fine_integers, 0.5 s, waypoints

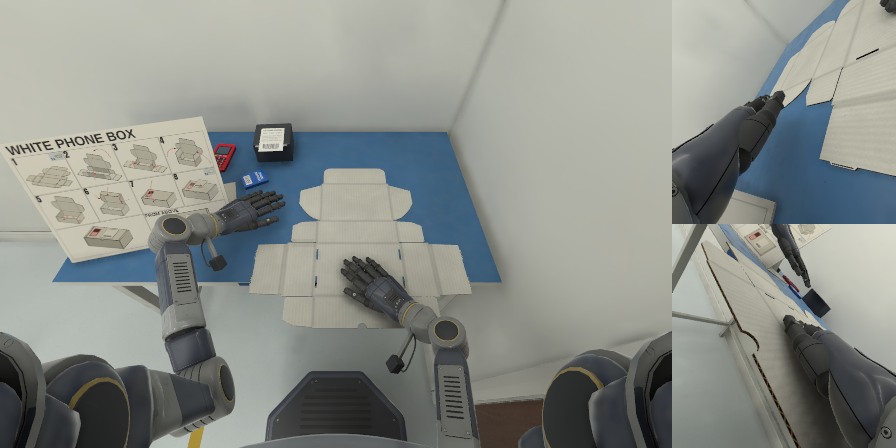R 356 -83 753, 35 22 -91, 65 64 41, 29, tips 55 104 74, 26 141 100, 4 153 102, -17 145 97, -40 123 85. L 531 219 815, 33 -13 -94, -62 72 -32, 30, tips 56 -104 74, 27 -144 97, 4 -153 102, -18 -145 98, -40 -121 87. Base. Head 0 55. Camera 104 1 1444, 57 0 -82, 0 -100 0
35557,-8266,75348,11261,26226,5069,2867,5532,10371,7429,2621,14147,9962,437,15328,10233,-1742,14514,9741,-3990,12267,8536,53147,21918,81487,-10310,26635,-3539,2977,5576,-10350,7415,2698,-14358,9699,405,-15297,10219,-1762,-14496,9769,-3981,-12122,8748,0,0,0,-6,9595

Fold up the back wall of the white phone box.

35569,-8214,74581,11198,26262,5099,2819,5426,10390,7398,2731,14354,9612,436,15354,10103,-1738,14524,9731,-3997,12239,8578,53951,22172,81068,-9798,26389,-4057,2999,5578,-10353,7406,2707,-14369,9686,404,-15296,10222,-1812,-14523,9708,-4004,-12289,8490,-6,7,-1,-11,9592
